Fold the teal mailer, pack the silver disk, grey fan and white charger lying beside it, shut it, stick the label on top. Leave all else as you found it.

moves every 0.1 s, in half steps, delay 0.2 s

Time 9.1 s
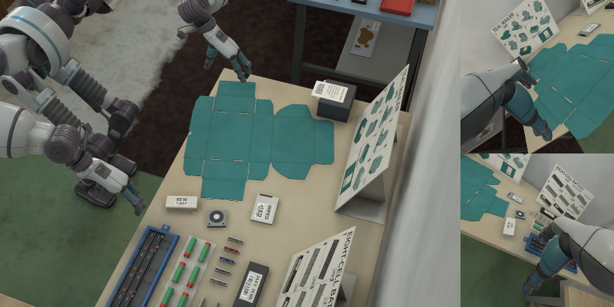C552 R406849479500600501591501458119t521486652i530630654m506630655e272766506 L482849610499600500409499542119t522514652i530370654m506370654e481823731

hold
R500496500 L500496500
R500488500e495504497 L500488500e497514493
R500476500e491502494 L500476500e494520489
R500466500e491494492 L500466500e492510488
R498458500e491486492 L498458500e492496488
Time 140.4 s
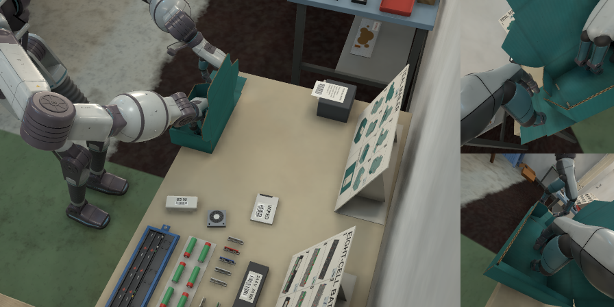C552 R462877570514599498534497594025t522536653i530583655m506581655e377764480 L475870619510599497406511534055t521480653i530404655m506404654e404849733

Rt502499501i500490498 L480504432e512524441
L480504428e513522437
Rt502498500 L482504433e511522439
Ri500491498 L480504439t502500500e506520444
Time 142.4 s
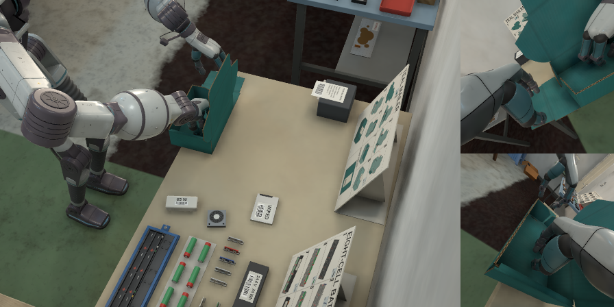C552 R461877569513599496533500594020t521538653i530575653m506581655e379762481 L468866629511599496406512533055t522480653i530404655m506404654e398844744

Rt505488502i500518504 L493504523490482481500e448508526
Rt504488502i500519504 L491504525487482483500e442512522
Rt504487501 L493504525488484481500
Ri500520503 L493506525490484481500
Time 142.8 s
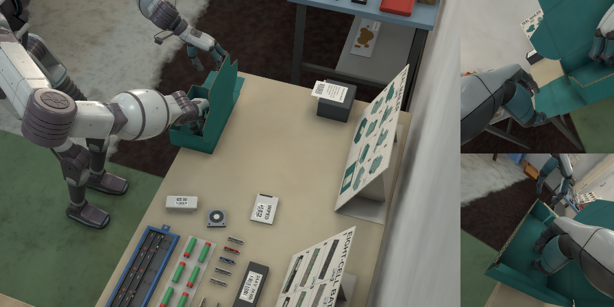C552 R461877569513599496533499594021t521537653i530577653m506581655e378762481 L466866635525596489405527519055t522480653i530404655m506404654e385845753

Ri500521503 L491506523490482481500
Ri501522503 L491506523490482481500
Rt503490502i501522503 L495526522485484476500
Ri501523504 L500554518480484469500e397528494
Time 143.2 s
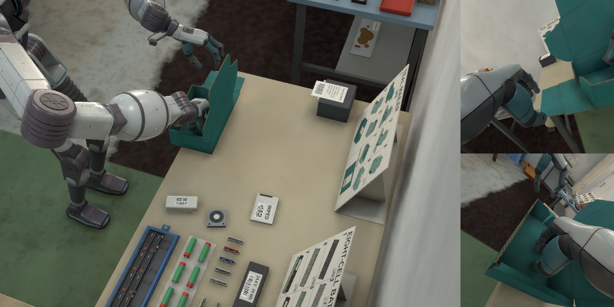C552 R461877569513599496533499594025t522534653i529577653m506581655e378762480 L464866640538591485408539506055t522480653i530404655m506404654e375847755

Rt503491503 L501572516477484464500e384536479
Ri501522504 L501574515477486462500e381540464
Rt502491502 L498558508485492472500
Rt502492502i501521503
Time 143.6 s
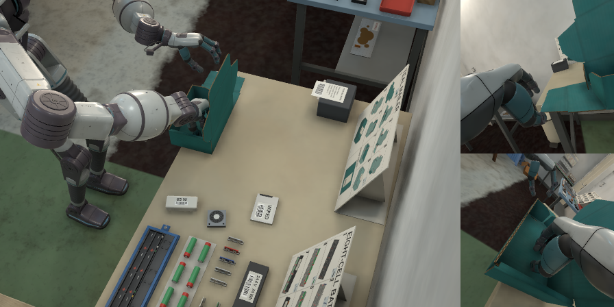C552 R461877568513599496534499594026t523533653i530580654m506581655e378762480 L464873644558579479418557489055t522480653i530404655m506404654e355852754

hold
Rt501492501 L506506499498500500500
hold
Rt500492501
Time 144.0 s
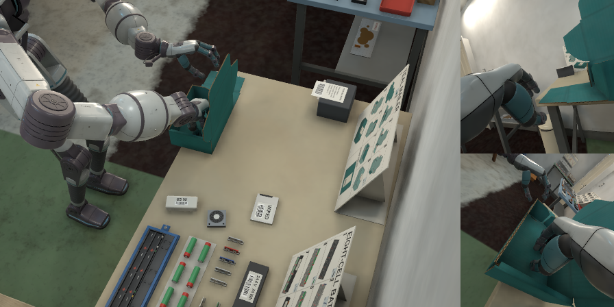C552 R461877568514599497534499594027t523534654i530582655m506581655e378762480 L464879645568570476426565482055t522480653i530404655m506404654e344856750

Rt500493501i501520502
hold
Rt500493501
Ri502519502 L506504501
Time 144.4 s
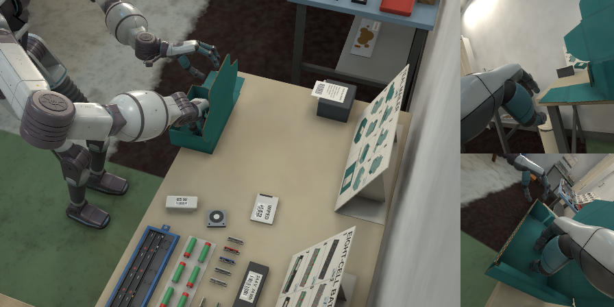C552 R461877568514599497534498594027t523533654i530582655m506581655e378762480 L464880645568569475427565482055t522480653i530404655m506404654e344856750

Rt499493501
Rt499494501 L504504501
Ri502518503
Rt498494501
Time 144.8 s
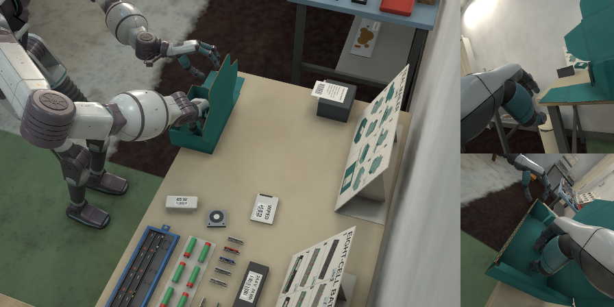C552 R461877568513599496534499594028t523534654i530583654m506581655e378762480 L464880645568569475427565482055t522480653i530404655m506404654e344856750

L511504496
Ri501517503 L527504489500498502500
L543504482500496502500
Rt497495501 L550502478502496500500
Rt497495500i502517503 L545492481502496500500e536516473
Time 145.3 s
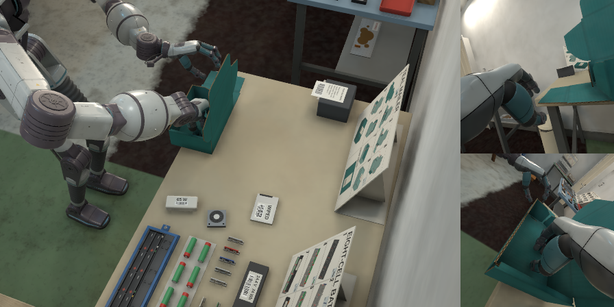C552 R461877568514599497534499594027t523534654i530582655m506581655e378762480 L466880645568569476427565481055t522480653i530404655m506404654e345857748

L529460490e536502495
Rt497496500 L513430495501500504500e537492510
Rt499499500 L506418489502500509500e544492505
Rt499500500 L507416479503502515500e559496494
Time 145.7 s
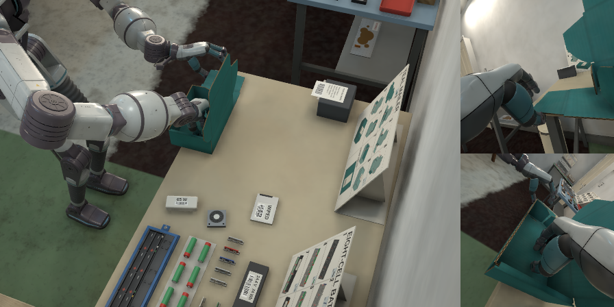C552 R461877568514599497534498594030t521531654i530582655m506581655e377763480 L474876641568569478427565480056t521481653i530404655m506404654e352860743

Rt500501500 L507422465502506529500t500498500e581498483
L508434455500512539500e605492479
Rt500502500 L509448449499524545500t501497500
Rt501503500i502516502 L507468448500536547500
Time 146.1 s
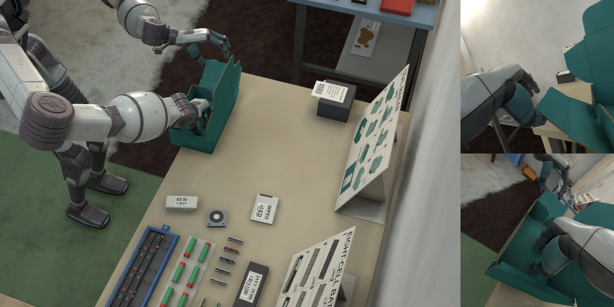C552 R461877568514599498534497594030t520531653i530582655m506581655e377763480 L474859637559577478419556482057t521481653i530404655m506404654e364859742

L507482459500548541500
Rt501504500 L504494470498556536500
Ri501515502 L504500480496558530500
Rt501504500i501514502 L505502487495560522500
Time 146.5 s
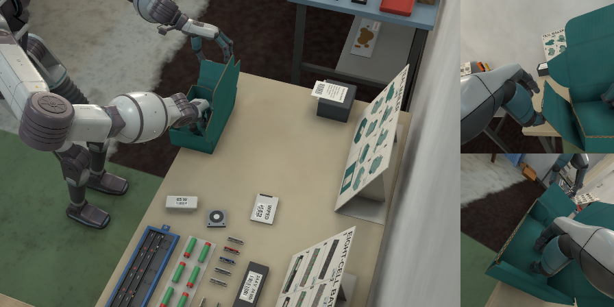C552 R461877568514599498534497594029t520532654i530583655m506581655e377763480 L473852626527591468405529504055t521479653i530404655m506404654e387852743

L503502495494564511500
Rt502505499 L504502501492566500500t500501500
Rt502505499i501513502 L505502505489564494500
L507504504490562490500i500501500
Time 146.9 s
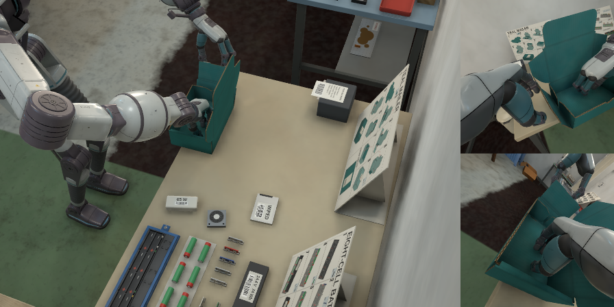C552 R461877568514599497534498594029t520532654i530583655m506581655e377763480 L471852623497593462412516546054t522479653i530404655m506404654e400834755

Rt502505499i501513503 L510504502489558483500e527452516
Ri501512503 L512506501490556479500e524474501
Rt503505499 L513508499490556478500
L511510496490558478500
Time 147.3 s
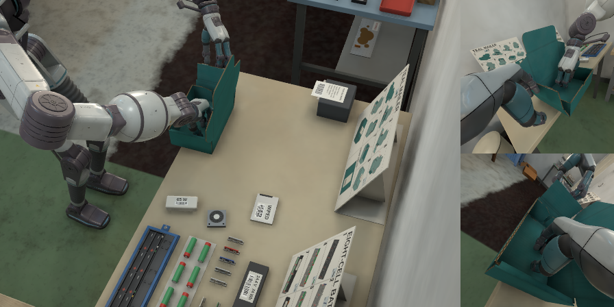C552 R461877568514599497534498594027t520534653i530583655m506581655e377763480 L471851623488591461443526578054t521480653i530405655m506404654e406820762

Rt501500500 L510510492490558478500
L511508486493560476500i500499500
R498536498496500501500t500499501 L512508484493560476500
R497536497498500502500t500498501 L512508482493558476500
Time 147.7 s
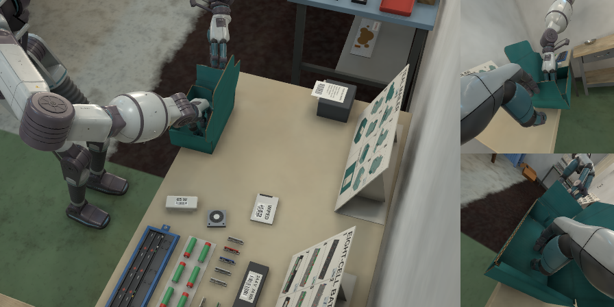C552 R461877569514599498534497594022t522538653i530581655m506581655e377764480 L472852623488591460485539591054t521480653i530405655m506404654e410823757

R497536495500500500500t500497501 L503510466495540485500
R498536498500500500500t500496501 L491512445
R498536498500500500500t499494501 L484518433504504499500
R498536500502500500500t499493501i502513502 L482524433509500498500m500499500
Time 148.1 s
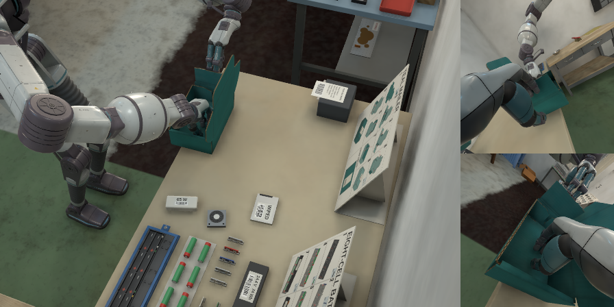C552 R461877568515599499534496594021t522539653i530582655m506581655e376765479 L474853619488590459527543586055t521480653i530404654m506405654e418829743

Rt499492501 L486532440515500495500
Rt499492502 L487540446522500494500
Rt499491502i501511501 L495542458522498494500i500496501e527494467
L500538469517498496500
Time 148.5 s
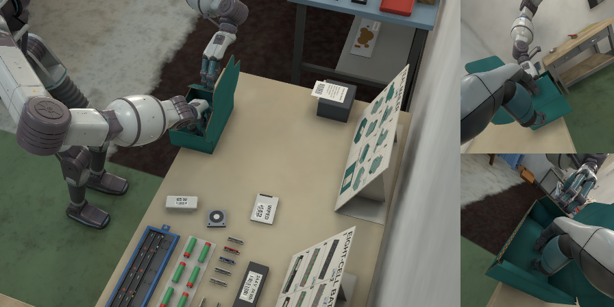C552 R461877568515599501534494594023t522539652i530583655m506581655e375766478 L469857606489593465530537588053t521480653i530407654m506404654e422833734

Rt499490502 L505526485511500496500
Rt500489503i501508501
Rt500488503 Li500501499
Rt500488503i500506501
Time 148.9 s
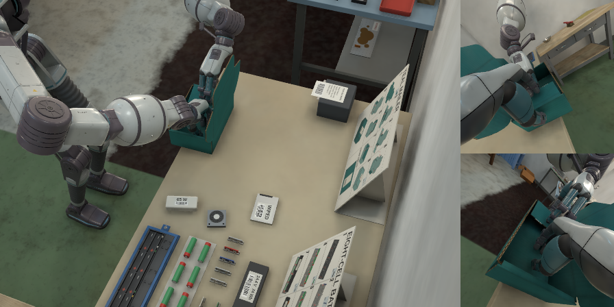C552 R461877568515599500534494594024t521539652i530585655m506581655e375766478 L468864599492597477531524592055t521480653i530403655m506404654e426832728

Rt500487503i500503501 Lt500499500i500502500m500501500
Ri500502501 L505508497502500500500t500495500i500504500m500504500
Rt500487503i500501501 L505512497506500499500m500505500
Rt500486502i500501500 L506516499511500496500t500496500i500505500m500505500
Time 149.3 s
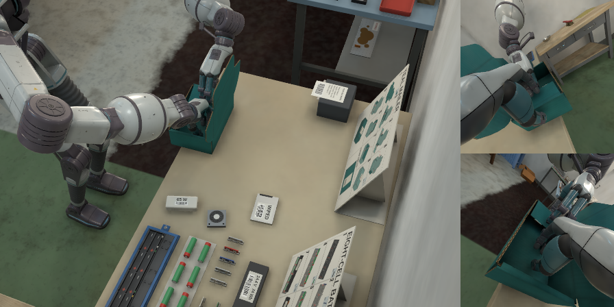C552 R461877569515599500534495594026t521537653i530587655m506581655e376765479 L468864600493597477531524592055t521480653i530405654m506403654e426832729

Ri499500500 L506520501513500497500t500496500i500504500m500505500
Rt501486502i500499500 L506524501515500497500t500502500i500504500m500499500
Rt501485502i500498500 L506524501515498497500t500498500i500502500m500501500
R500536492i500498500 L506522501513498497500t500496499i500502499m500501499
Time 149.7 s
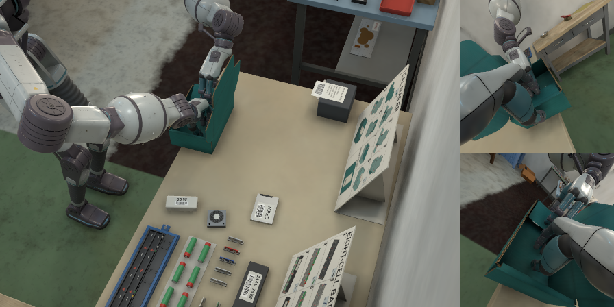C552 R461877569515599500534495594026t521536653i530586655m506581655e376765479 L468867600495599484531516594045t522474653i530410654m506407655e428831727

Ri500497499 L506520501511500496500t500494499i500503499m500503499
L506520501509502498500i500503500
Rt502486503i500496499 L505518503506500499500m500502500
L507516504506500499500t500498500
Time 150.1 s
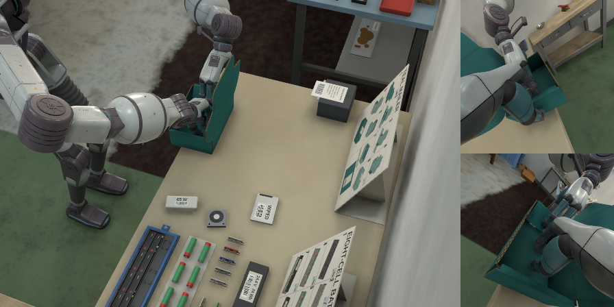C552 R461877569515599500534495594027t521535653i530585655m506581655e376765479 L469870601498600492531508595040t522471653i530412654m506409654e430830726

L507514504505500497500t500498500i500503500m500502500
L506512501505500497500t500498500
L505512503506500499500t500498500i500503500m500502500
Rt501483503 L507510504t500498500i500503500
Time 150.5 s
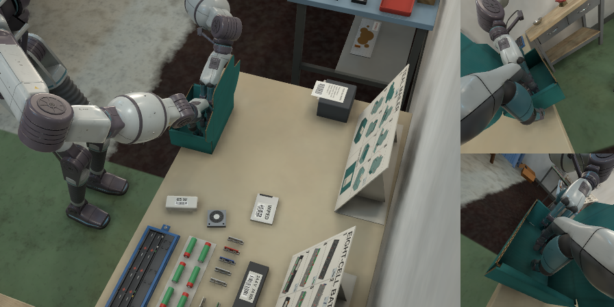C552 R461877569515599499534496594023t521537653i530581654m506581655e376764479 L469872602499600496531504595036t522468652i530413654m506411654e430830726

L507510504504500499500t500497499i500504499m500502500
L505508503504500499500t500496499i500505499m500502500
Rt502482502 Lt500496499i500506499m500503500
L506506501t500496500i500507499
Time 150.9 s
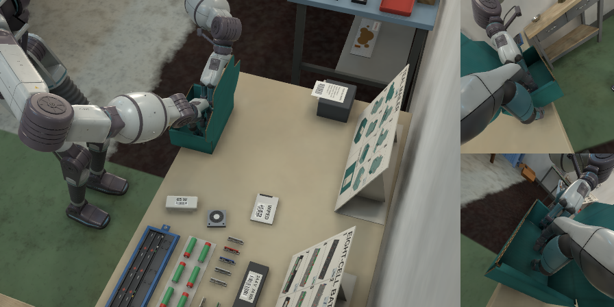C552 R461877569515599499534496594023t521537653i530581654m506581655e376764479 L469873603500600499531501595032t522466652i530414654m506413654e430829726

L506504501t500497500
Rt502482503i500501500 Lt500497499i500508498m500503499
L506504501t500495499i500510498m500505499
Lt500495499
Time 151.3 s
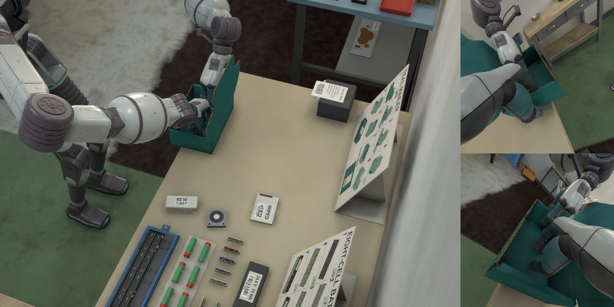C552 R461877569515599499534496594024t522536652i530580654m506581655e376765479 L469873603500600500531500595027t522461652i530414654m506413654e431829725

Rt502481504 Lt500496499i499510498m500505499
Ri499501501 Lt500496499i499511498m500506499
L505504503t500495499i500512498
Rt501480503 Lt501494499i500513497m500506498
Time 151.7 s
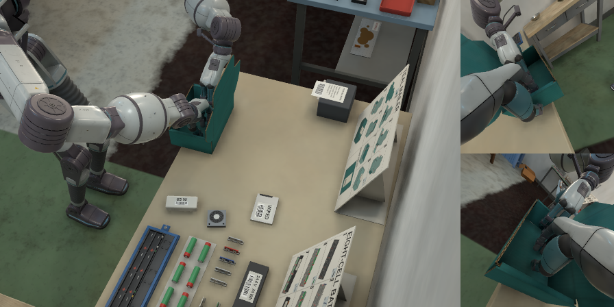C552 R461877569515599499534496594024t522537652i530581654m506581655e376764479 L469873603500600500531500595021t522457651i530416654m506415654e431829725

Ri500499500 Lt501494498
Lt501493498i500514496m500507498
Rt501479502 Lt501492497
L507502504t501491497i500515496
Li499515496
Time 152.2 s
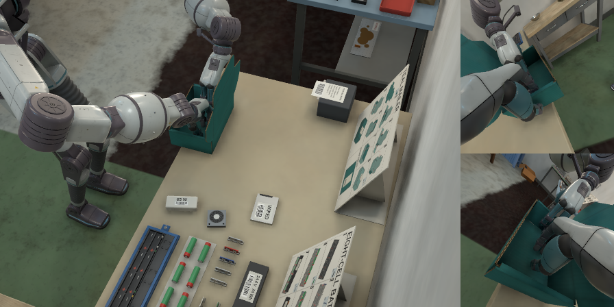C552 R461877569515599499534496594024t522537653i529581655m506581655e376764479 L469873603500600500531500595019t522456651i530416655m505416654e431829725

Ri501501500 L505500503t501490497i499516496m501507498
Rt501479503 Lt501489496m501508497
Lt501488496i500517495
Lt501487496
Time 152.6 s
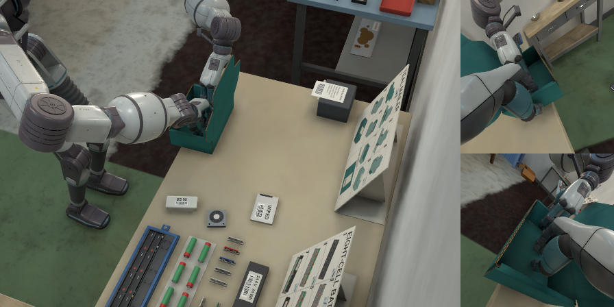C552 R461877569515599499534496594024t522536653i529581655m506581655e376764479 L469873603500600500531500595019t522456651i530417655m506416654e431829725

Lt501486495i500518494m500508497
Lt502484494i499520494m500510497
Lt502484494i499519494
Lt502483494i499518495m500508498
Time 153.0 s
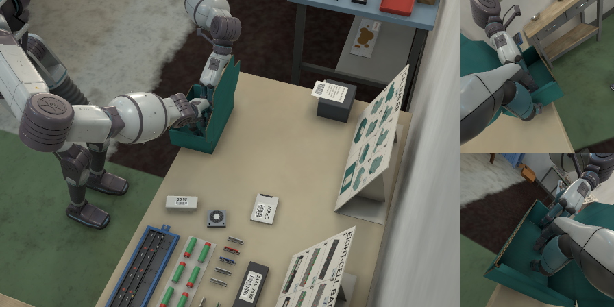C552 R461877569515599499534496594024t522536653i530581655m506581655e376764479 L469873603500600500531500595015t522454650i530419654m506418654e431829725

Ri500501500 Lt502483494i500516495m500506498
Ri500501499 Lt502482493i500514495m500505499
Lt502481492i500516494m500506498
Rt500479502 L503502497t502479491i500517494m500507498
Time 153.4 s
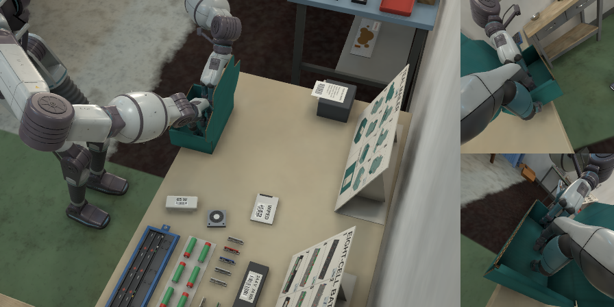C552 R461877569514599499534496594025t522535653i530582654m506581655e376764479 L470873604500600500531500595004t522450650i530426653m506425652e431829726

Ri500500501 L503508497t503478491i500518494
L503514497t503477490m501508498
Rt500480503 L503518497t503475489i499519493m501508497
Ri500499500 L502520498t503474489i498520493m500509497
Lt503473488i498520492
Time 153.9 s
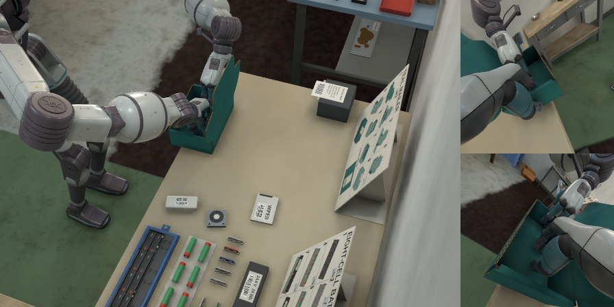C552 R461877569515599499534496594026t522535653i530582655m506581655e377764479 L470873604500600500531500595003t523451650i531427653m506426653e431829726

hold
hold
Rt502480503i499500500 Lt503477490i501517493m501507497
Lt501490497i501507498m501503499
Lt500501500i499500500m500499500
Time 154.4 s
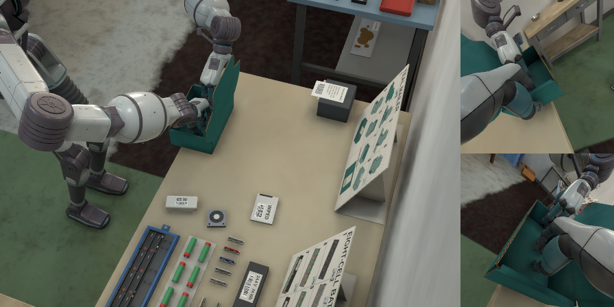C552 R461877569515599499534496594025t521535653i530581655m506581655e376764479 L469873604500600499531501595003t522451650i528428654m505427653e430829726

L505520497i499499500
Rt502480502i501500500
Lt500500499i500499500m500499500
hold
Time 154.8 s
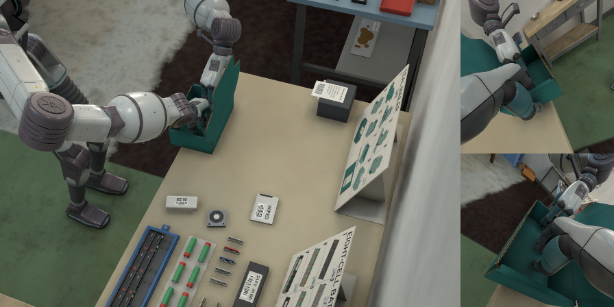C552 R461877569515599499534496594025t521536653i529581655m506581655e376764479 L469875604500600500531500595007t522453651i528426654m505425653e430830725

Lm500499500
hold
hold
Li500500499
Lt500500501
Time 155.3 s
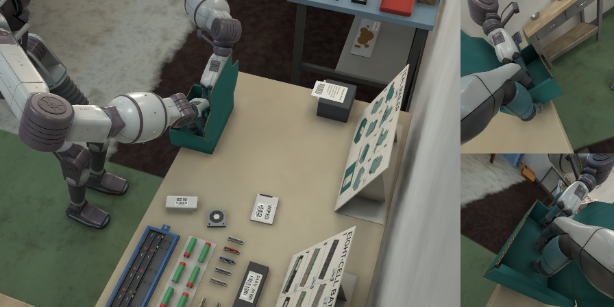C552 R461877569515599499534496594025t522535652i530581655m506581655e376764479 L470875604500600500531500595009t522454650i528425654m505424653e430830725

Rt501481503
Lt500506503i501497501m500498502
Li501498501m500499501
Rt501481503 L504506499t500507502m500499501
hold
Lt500504500i501498500m500498500
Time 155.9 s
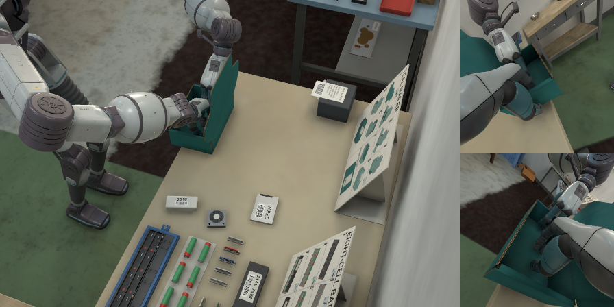C552 R461877569515599499534496594025t522536653i530581655m506581655e376764479 L470875604500600500531500595016t521459653i529422654m505423655e430830725

Ri499500500 Lt500505500i501496500m500495500
L503504497i500496500
hold
Rt501481503
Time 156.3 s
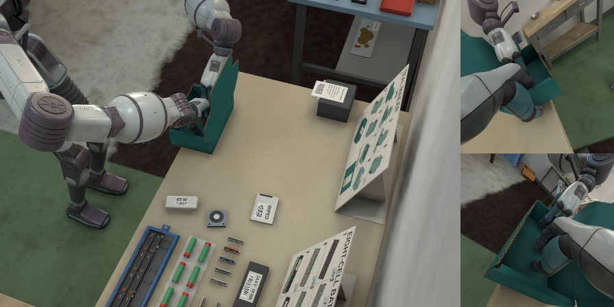C552 R461877569515599499534496594025t522536653i530581655m506581655e376764479 L470875604500600500531500595025t521464653i530420654m505419655e430830725

Ri501500500
L503500497
L503490497
L505486497
hold
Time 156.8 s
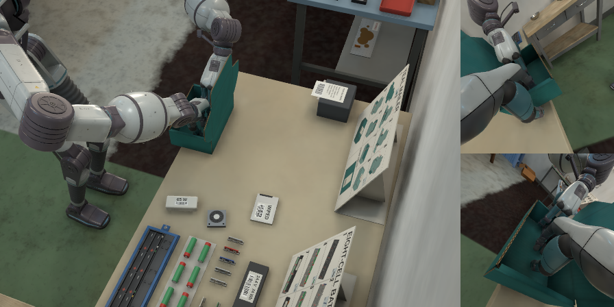C552 R461877569515599499534496594025t522536653i530581655m506581655e376764479 L469875604500600500531500595028t521466653i530418654m505417655e430830725

hold
hold
hold
hold
hold
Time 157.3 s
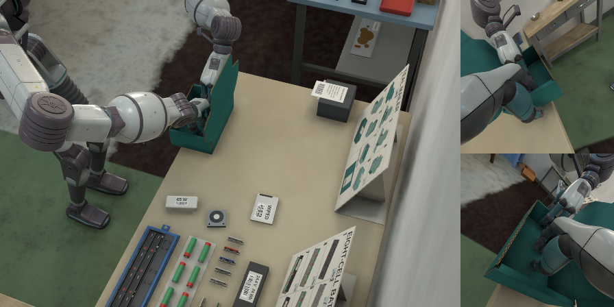C552 R461877569515599499534496594025t522536653i530581655m506581655e376764479 L470873604500600500531500595028t521466653i530418654m505417655e431829725

L503504495
hold
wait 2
L505466497
L506430499498500502500
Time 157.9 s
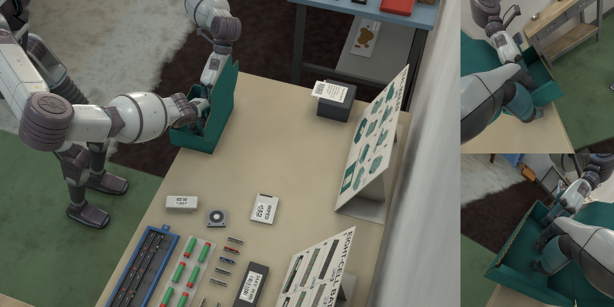C552 R461877569515599499534496594025t522536653i530581655m506581655e376764479 L469873604500600500531500595028t521466653i530418654m505417655e431829725

L513432515489500504500
Rt500480503 L516460530482500506500
L515484526486500507500
hold
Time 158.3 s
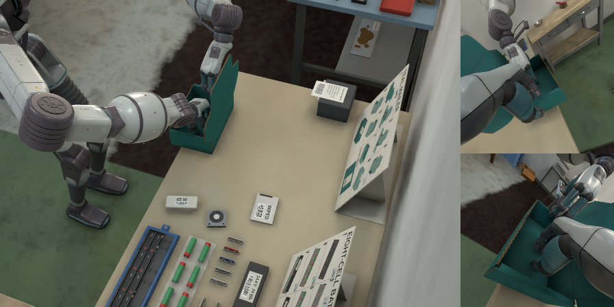C552 R461877569515599499534496594024t522536653i530581655m506581655e376764479 L471861606499600495531505595028t521466653i530418654m505417655e432826727

hold
Rt501481502
hold
Lm501500500
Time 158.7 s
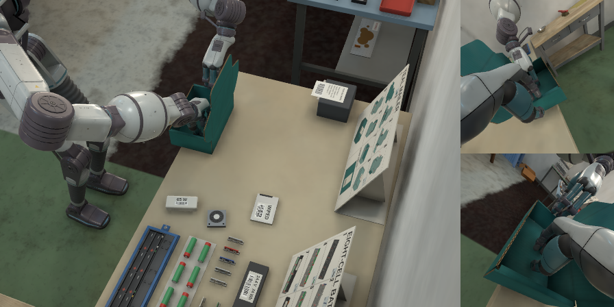C552 R461877569515599499534496594025t521536653i530581655m506581655e377764479 L471859608497599490531511594028t521466653i530418654m505418655e430826731

L505506497500500500500
L503510495
L503514495
L503520497
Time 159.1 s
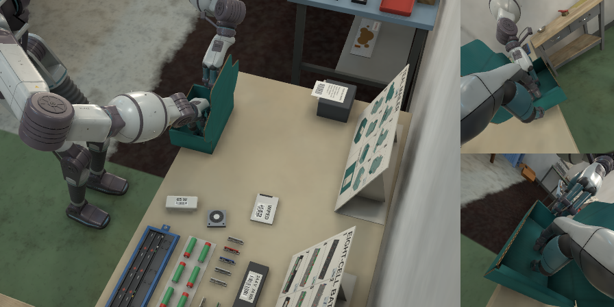C552 R461877569515599499534496594025t521536653i530581655m506581655e377764479 L472859608497599490531511594028t521466653i530418654m506418654e430826731

L505524497
L504530499m499498502e500502502
L504534499m499497503
Rt502480502 L506538501m499496504
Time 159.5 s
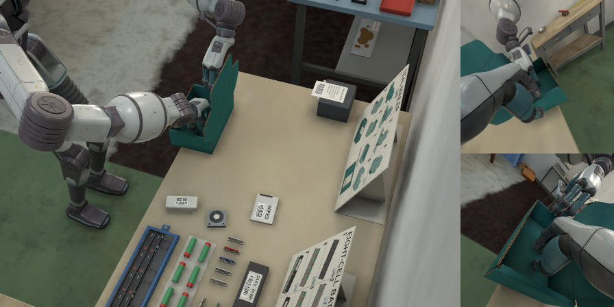C552 R461877569515599499534496594025t521536653i530581655m506581655e377764479 L471860607497599489531512594026t521466653i530418654m506420652e430826731

L506538501
Lm499495506
Rt503480503 Lm499494506
L508538502m500493507
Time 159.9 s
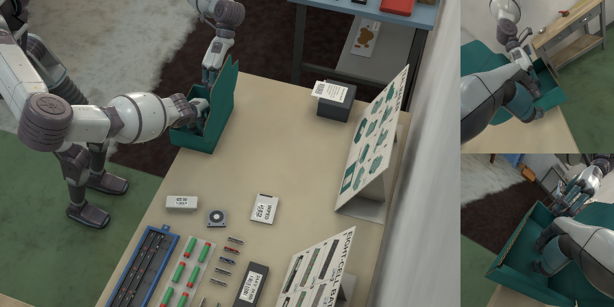C552 R461877569515599499534496594025t520535652i530581655m506581655e376765479 L471861607498599487531513594026t521466653i530418654m506421651e429826732

hold
Rt504480503i499500500 Li501500501m500492508
Lm499491508
R500522490e491514494 L506522501t500496500i500503500m499496505
R500500492e488500491 L506492501t500495500i500506499m499500503
R500486490502498498500t505481503e480494488 L506476491506500499500t500495500i500507500m500502502
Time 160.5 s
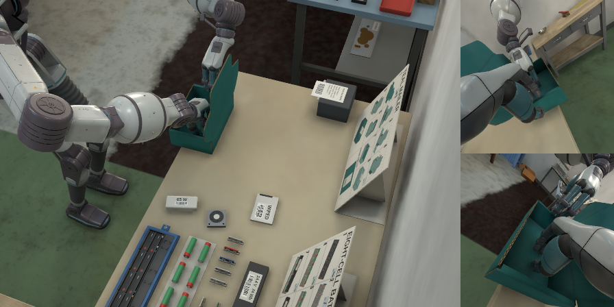C552 R461877569515599499534496594025t520536652i529581655m506581655e376765479 L471860607498599487531513594026t521466653i530418655m506421652e429826732

R499482485501498494500t504489501i501500500e476494487 L502474472504498493500t500495500i500505500m500505500
R495480485502500492500t499509499e478492487 L492482460501498488500t500496500i500505500m500506500
R493486486501500494500t497516498 L491494457499500487500t500496500i500506500m500506500
R497488485499498494500t497515498 L497504458499500487500t500496500i500506500m500506500
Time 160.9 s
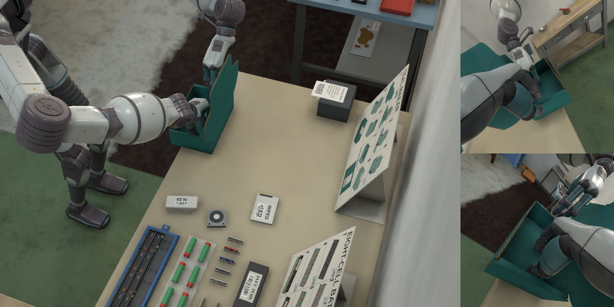C552 R461873566517599499533495594043t525517655i530581655m506581655e374762477 L472856603501599489531510595015t521460653i530425655m506423655e432824730

R503490484497498493500 L504514460497498487500t500496500i500506500m500506500
R504494482497500493500 L507528465497498487500t500496500i500506500m500506500
R504494482497500493500 L508538473497500487500t500495500m500506500
R506494483499498494500 L510542484497500487500t500495500m500504499
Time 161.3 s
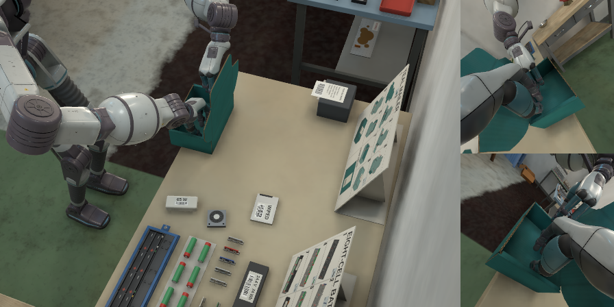C552 R461870563522597499532494595027t522534653i530581655m506581655e370761475 L473857594510599488531509595003t522455653i530432655m506431655e433826725

R509498486499498496500 L511544488497500487500t500497500m500501499
R513504486497500495500 L516544491497498487500t501491497i499507497m500503498
R517506487497500493500 L521542490497498487500t501484494i499512495m501505498
R513510488499498494500t499500500 L518534494498500489500t503478491i499516493m501508497
